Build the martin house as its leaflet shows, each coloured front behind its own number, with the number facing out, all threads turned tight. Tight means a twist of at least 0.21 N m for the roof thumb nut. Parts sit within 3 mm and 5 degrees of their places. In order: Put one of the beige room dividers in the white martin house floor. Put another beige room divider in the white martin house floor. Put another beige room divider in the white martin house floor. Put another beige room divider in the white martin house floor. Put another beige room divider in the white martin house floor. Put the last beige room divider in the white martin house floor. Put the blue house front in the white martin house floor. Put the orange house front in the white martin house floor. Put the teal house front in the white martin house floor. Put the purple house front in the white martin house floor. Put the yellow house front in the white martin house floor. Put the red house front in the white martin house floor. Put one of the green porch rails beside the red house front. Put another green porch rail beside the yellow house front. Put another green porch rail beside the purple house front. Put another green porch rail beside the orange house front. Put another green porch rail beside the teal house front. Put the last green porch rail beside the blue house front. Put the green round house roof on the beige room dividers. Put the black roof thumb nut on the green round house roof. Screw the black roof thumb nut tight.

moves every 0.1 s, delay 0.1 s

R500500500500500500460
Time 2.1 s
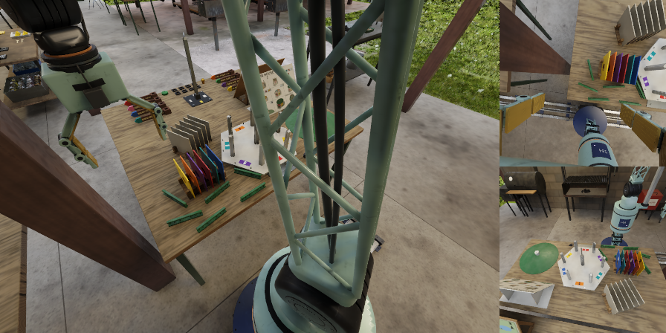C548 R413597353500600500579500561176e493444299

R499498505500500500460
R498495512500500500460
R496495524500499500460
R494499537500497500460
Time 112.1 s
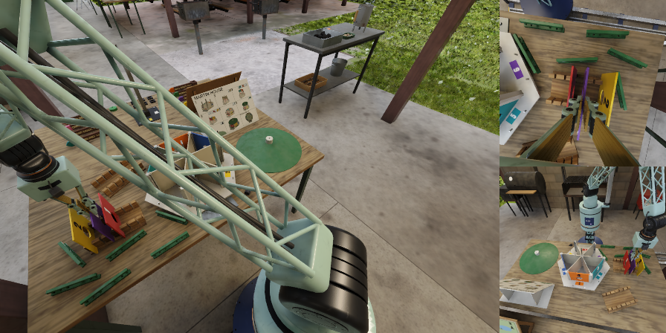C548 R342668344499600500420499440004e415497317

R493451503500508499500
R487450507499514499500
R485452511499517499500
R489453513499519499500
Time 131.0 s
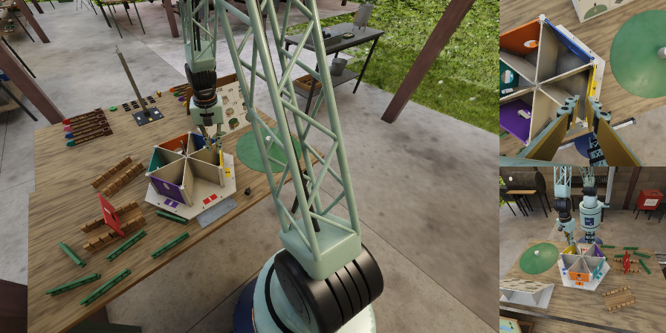C548 R455653415500600501599500515018e487470360

R457498469499495500500
R456499470499494500500
R456501471499494501500
R455502471499493502500
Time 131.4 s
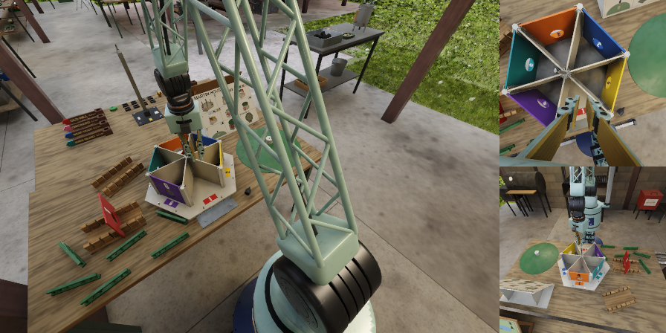C548 R437652402501600501597498522018e476469350

R454502472498493502500
R454501473498493501500
R455502473499493501500
R454503472499492502500
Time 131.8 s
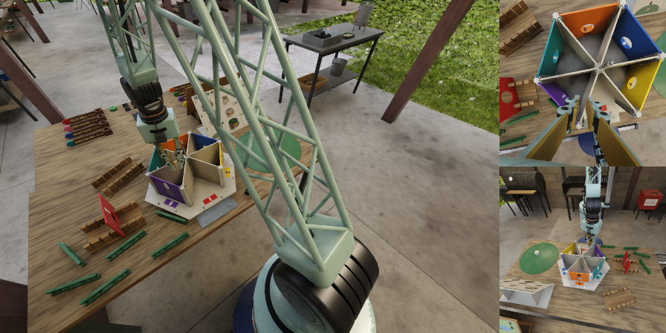C548 R417653389502600501595498533018e464470343

R454502473499492502500
R454503474499493502500
R453502473499493502500
R454503473499492502500
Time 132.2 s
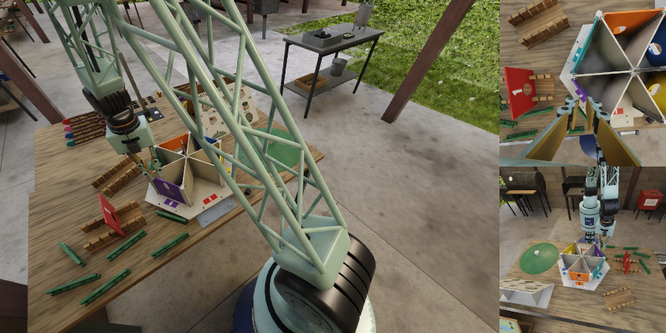C548 R397653378502600501590498543018e453473335

R454503474499493502500
R453503474499493502500
R453503473498493501500
R454505473499494501500
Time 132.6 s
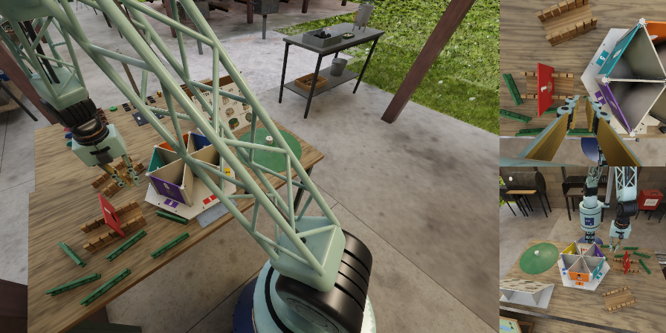C548 R377654366502600501585498553018e441477328

R454506474499495502500
R456507474499495502500
R461509479
R469512482499498502500
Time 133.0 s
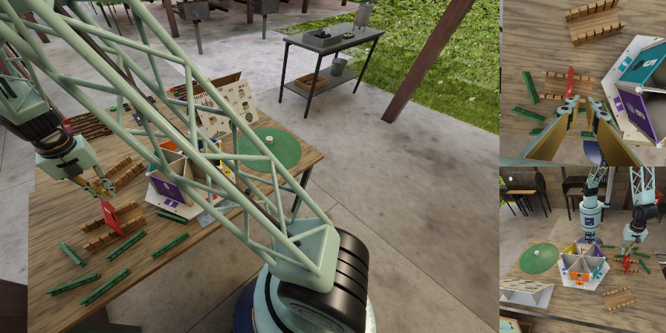C548 R357657354502600501581498559018e429484321

R479511488
R488509494
R494506498
R497503499
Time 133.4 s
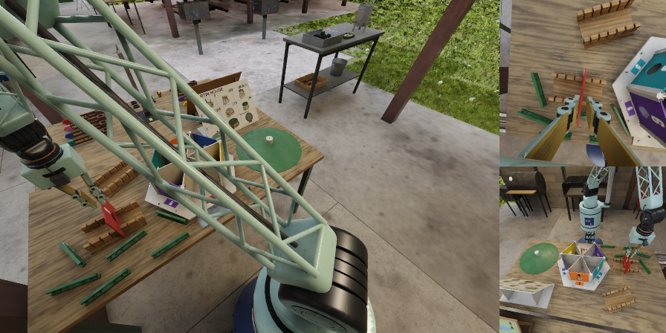C548 R349661350501600500580499560018e422490319

hold
hold
hold
hold
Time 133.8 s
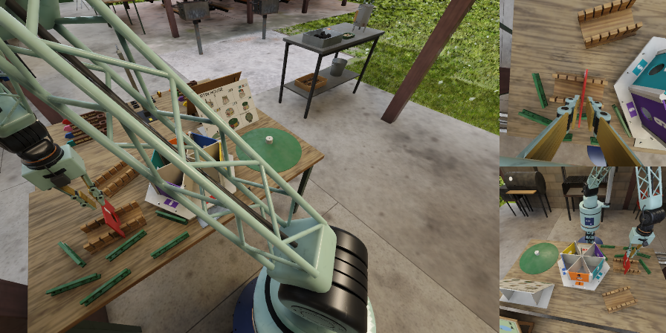C548 R349662349500600500580500560018e422490319

R500508500
R501517500
R500524501500500501500
R500524500
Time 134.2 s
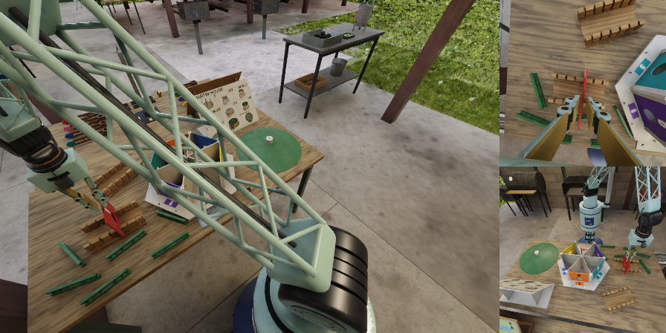C548 R349667350500600500580500560018e421492320

R500518500
R500511500
R500505500
hold
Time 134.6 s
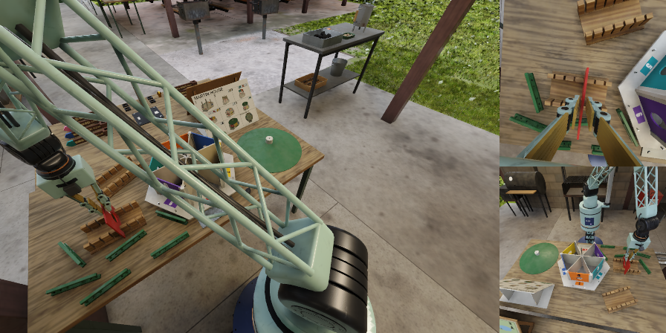C548 R349674350500600500580500560018e417496321

hold
R500499500500500500482
hold
hold
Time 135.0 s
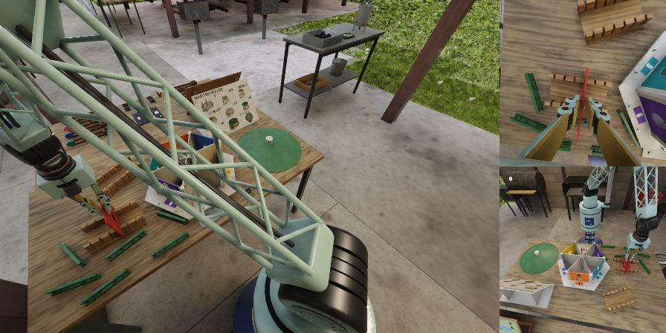C548 R349674350500600500580500560012e417497321

hold
hold
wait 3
R500491500
R500479500
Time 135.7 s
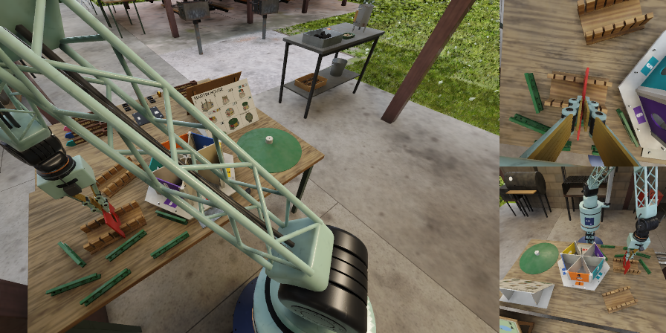C548 R349674350500600500580500560004e417497321

R501465500500501500500
R503458501500502500500
R512453502500505499500
R521454503500509499500
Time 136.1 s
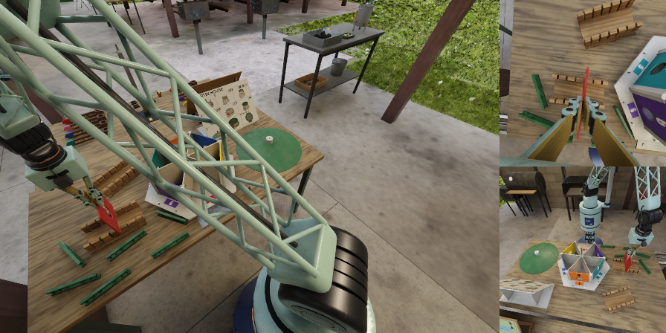C548 R350660350499600500581501559004e424488319

R529460505500512499500
R533466507500513499500
R535472507500515499500
R536475508500516499500
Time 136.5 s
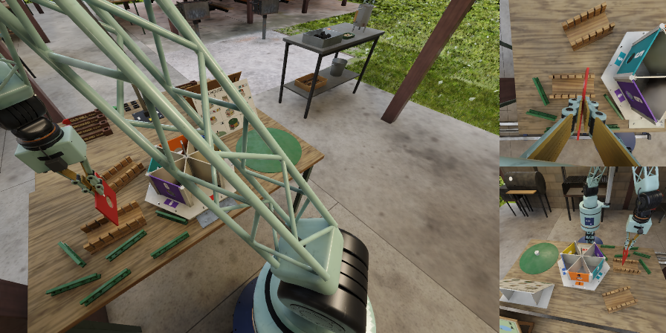C548 R361642352498600501589501545004e439474316

R535479509500517498500
R534482510500517498500
R533485510500517498500
R534486510500518498500
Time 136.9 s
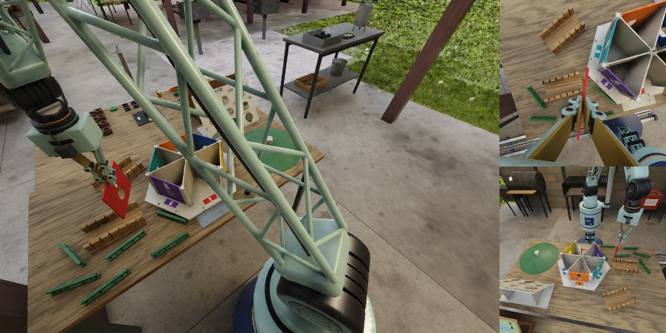C548 R376632355498600502598502521004e453465315

R533488511501518498500
R532489511501517498500
R532490511501517499500
R532492512500518499500
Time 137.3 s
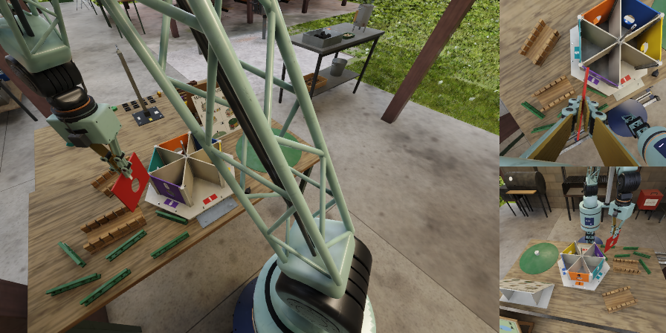C548 R391627360499600503600501494004e464459314

R532493512500518498500
R532494513501518498500
R532495513501518498500
R533495513501517498500
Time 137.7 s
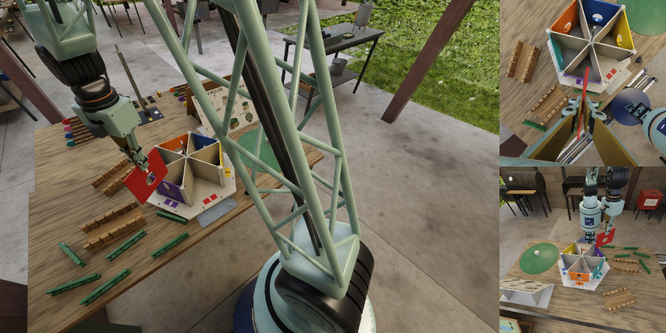C548 R405623365500600503594501467004e473455315

R534497515501517498500
R535498515501518498500
R536500516501517498500
R536502517501516498500
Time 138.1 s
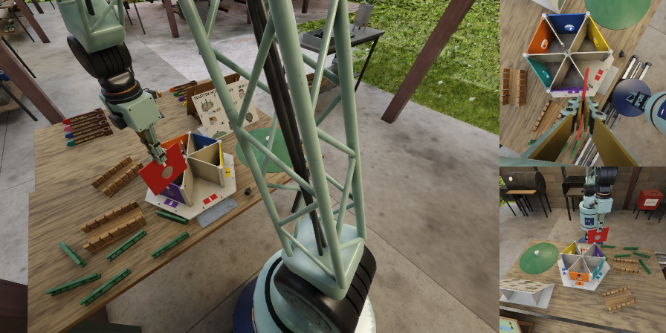C548 R420622372501600504582501443004e481452316

R537503518501516498500
R537506518501515498500
R533508516501511498500
R527509513501508498500
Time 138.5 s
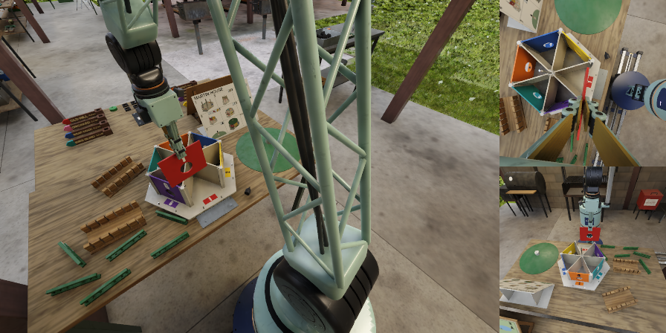C548 R436623379503600503566501425004e488451320

R517509508
R509507504
R504504501
hold
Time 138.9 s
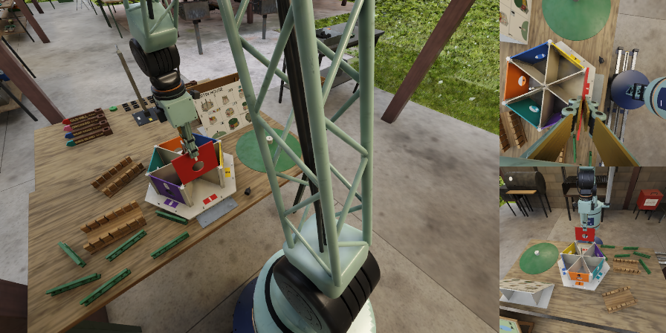C548 R444627383504600503560500420004e490451323

hold
R500500500
hold
hold
R500503501
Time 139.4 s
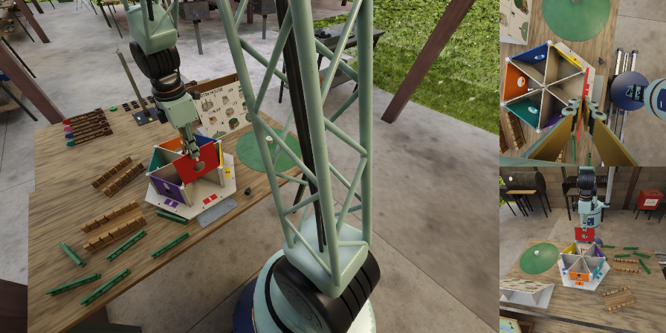C548 R445627383505600504561500420004e490451323

R499505501
R499506500500500501500
R499506499
R499505499
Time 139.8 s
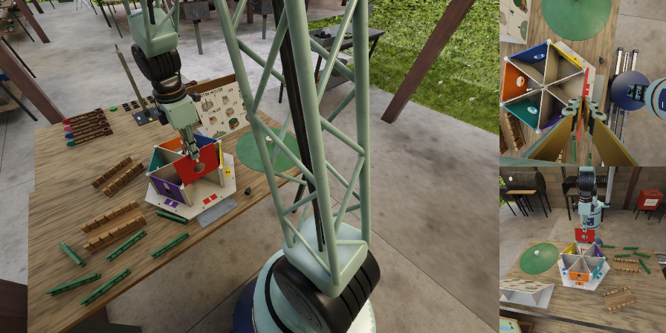C548 R445629383504600504560501420004e489452324

R498505499
R498505499
R499508500
R501514501499500502500
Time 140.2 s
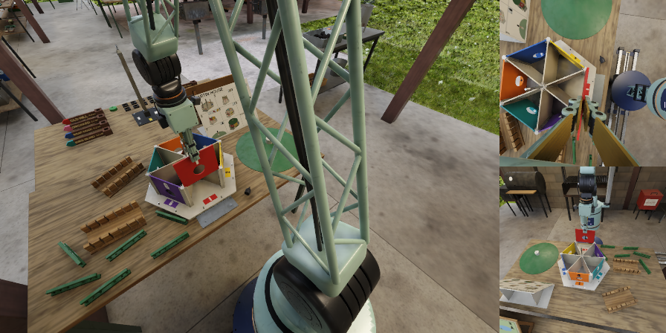C548 R444632383504600504561500420004e487453326

R503522503498500503500
R504532504497500503500
R504540503498500503500
R503544502
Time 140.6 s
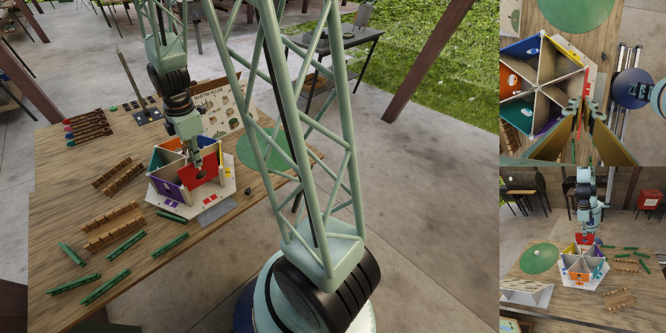C548 R445646384500600500561500421004e482460337

R501545500
R500541500
R500535499
R501524499
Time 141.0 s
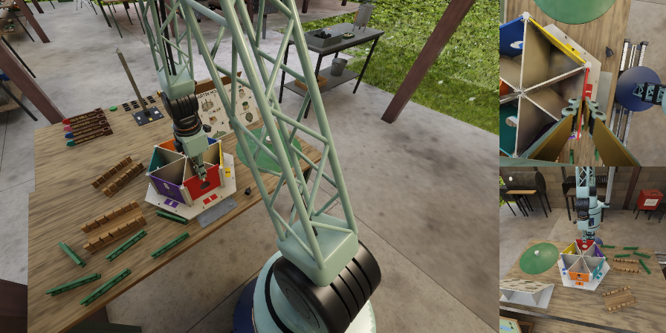C548 R446663384500600500561500420004e475468347

R500514500
R500505500
R500501500
hold
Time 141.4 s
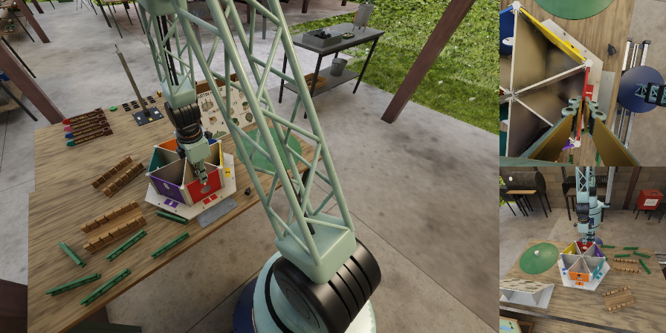C548 R446668384499600500561501420004e471473352

hold
R500501500500500500512
hold
hold
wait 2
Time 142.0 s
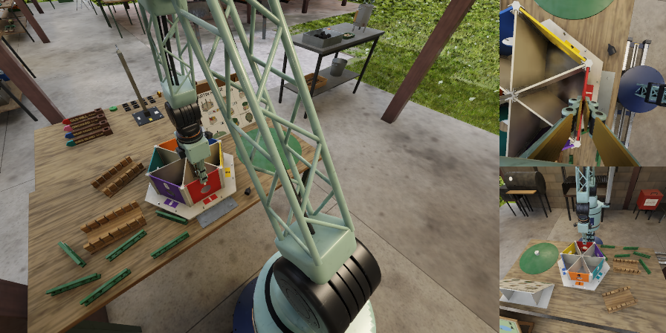C548 R446668384499600501560501420004e471473352

R500500500
R500498500500500500505
R500490500
R499482499
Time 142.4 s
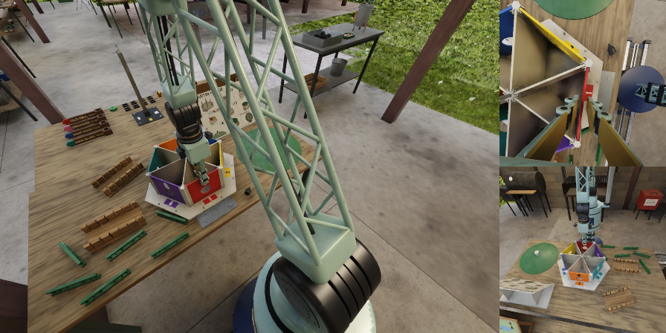C548 R446668384499600501561501420023e471472352

R496473495
R492470489
R486475476
R481485464
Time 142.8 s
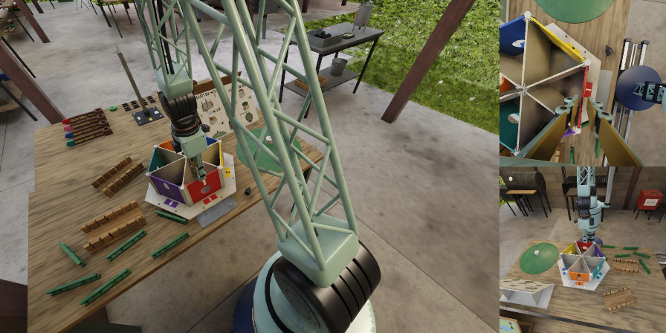C548 R444658382499600501560501420023e475465343

R479499456499500499500
R481509453
R481519454
R482525455
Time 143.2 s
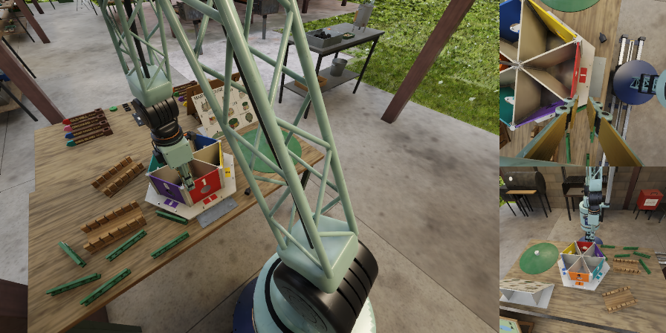C548 R436655364500600502560501420023e469462331

R481529458
R481532461
R480535464
R479537466
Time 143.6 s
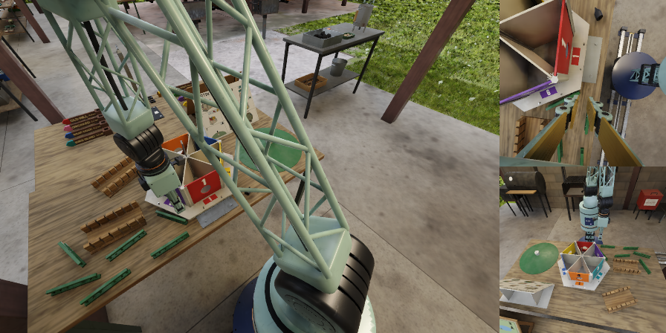C548 R427667346501600502560501420023e453469327

R479537468
R480536471
R483531475
R487526481
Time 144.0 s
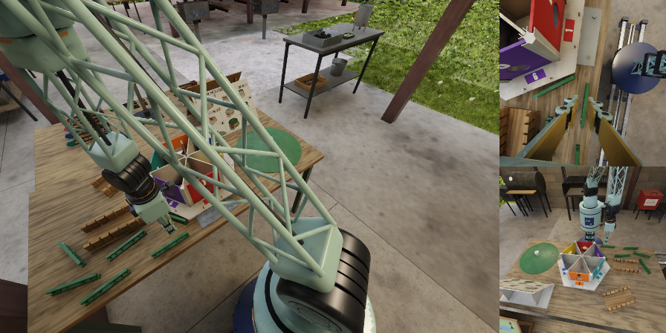C548 R418683332501600501560500420023e433482324

R493517487
R496511492
R498505496
hold
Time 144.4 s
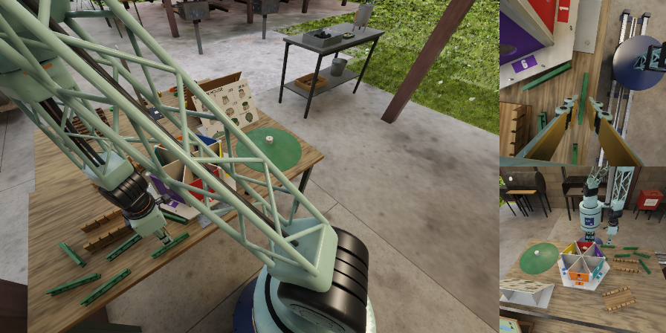C548 R414691326500600500560500420023e424489321

R500500500
hold
hold
R501507500500499500500
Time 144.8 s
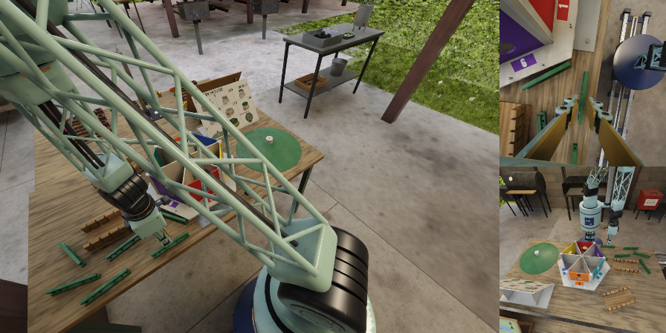C548 R414692325500600500560500420023e424489321

R501514499
R500519499
R501519499
R500515500
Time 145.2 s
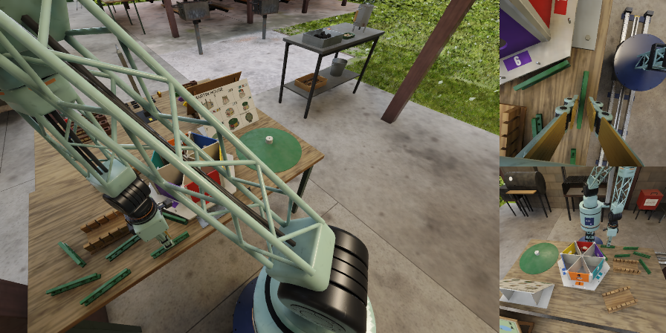C548 R414698325500600500561500421023e420494323

R500509501
R500503500
hold
hold
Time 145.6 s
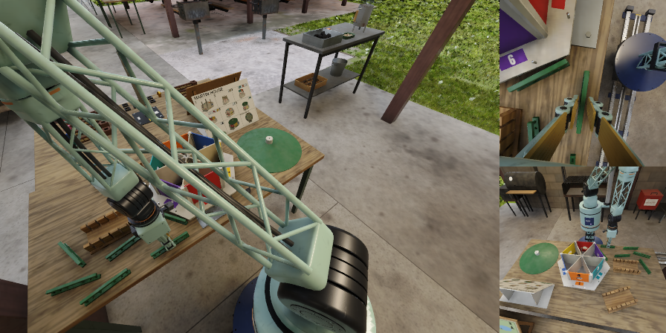C548 R414701325500600500561500421023e416499324

R501500500500500500477
hold
R500500500
hold
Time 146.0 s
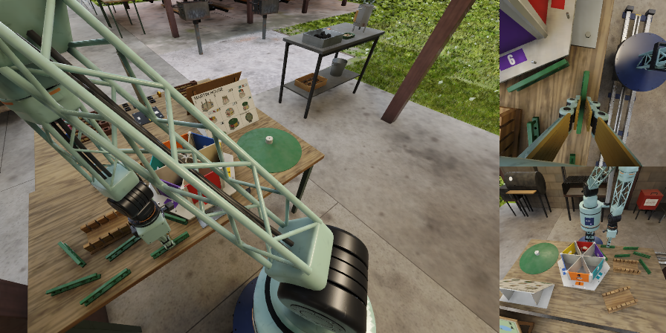C548 R415701325500600500561500421011e416499324

hold
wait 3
R500491501
R502481503
R510472511
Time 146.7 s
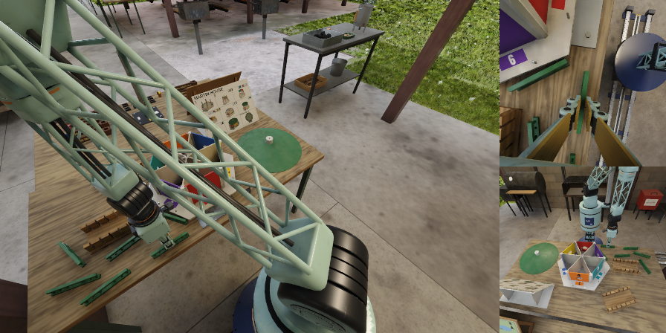C548 R415700325500600500561500421010e418497324

R517470521
R525474531500500501500
R530481537501500501500
R533487541
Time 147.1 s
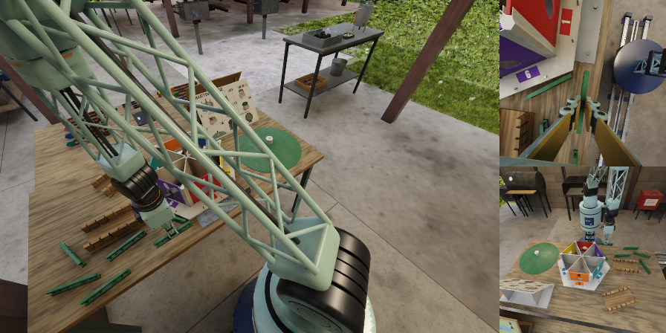C548 R421688334499600501561501421010e431486329

R534490543501500500500
R534494543502501500500
R534496544502501500500
R533499543502500500500
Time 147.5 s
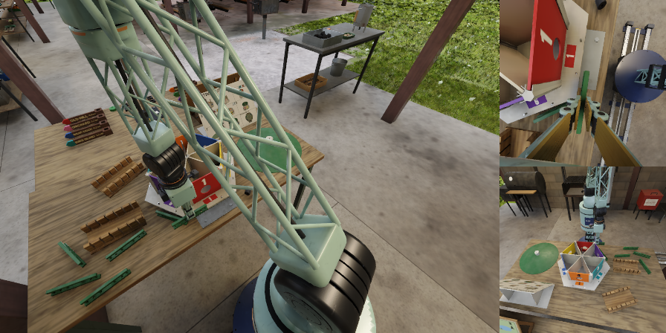C548 R436684351497600502561503421010e447482344

R532504539502500500500
R527508532
R521509525502499500500
R513509515
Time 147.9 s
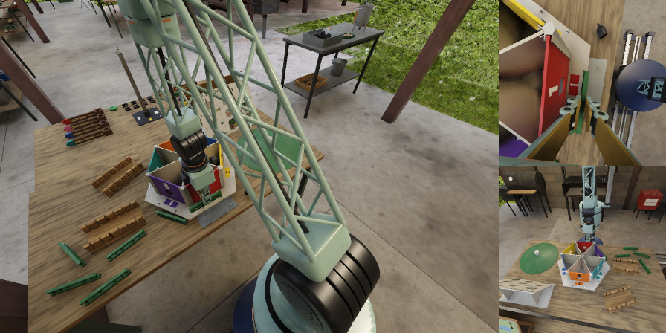C548 R450684369497600503560504420010e460482358

R507508508
R502506503
R501503502
hold
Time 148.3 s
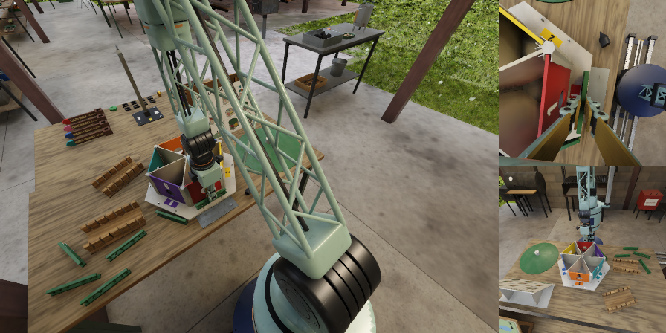C548 R454687373497600504561505421010e462485363

hold
hold
R500502500
R500504500
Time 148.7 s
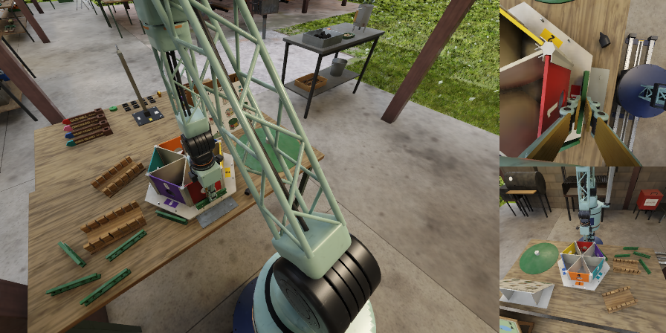C548 R454688374497600504560505421010e461485363

R500505500
R500506500
R500508500
R500510500499500499500
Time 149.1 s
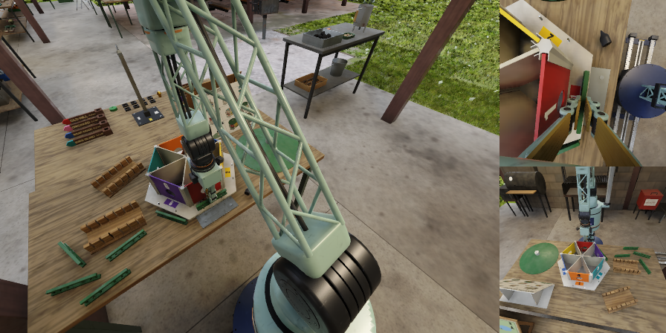C548 R454690374497600504561505421010e460487365

R500509500
R500507501
R500504500
hold
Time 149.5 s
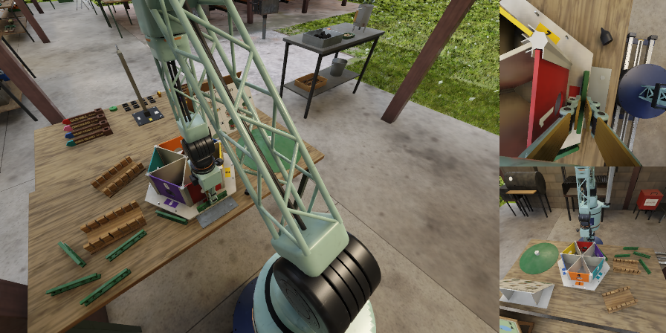C548 R454694374498600503561504421010e458491368

hold
R500500500500500500510
R500500500500500500509
hold
hold
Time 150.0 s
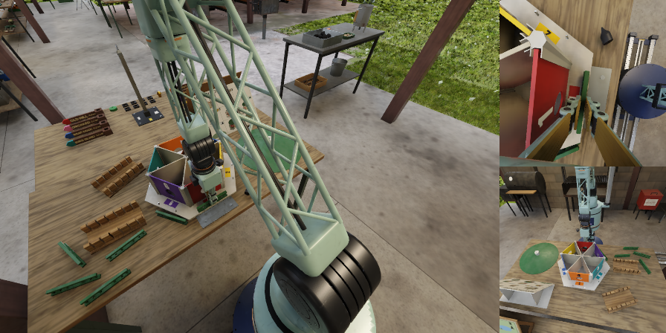C548 R454694374497600504560505421010e458491368

hold
hold
hold
hold
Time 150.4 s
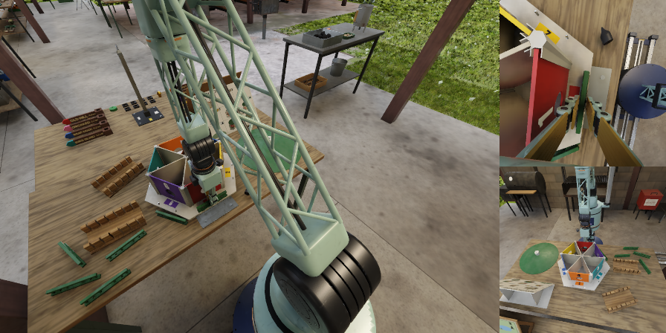C548 R454694374497600504561504421019e458491368

R500495500500500500503
R500486500
R496479494
R489475484
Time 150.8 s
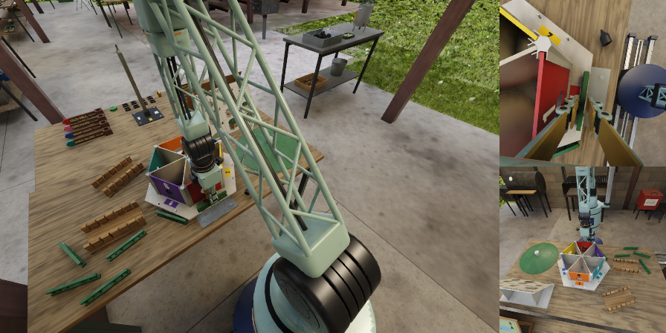C548 R454690373497600504560505420022e459489366

R479478473
R471483464499499500500
R464490460
R462494460498498500500
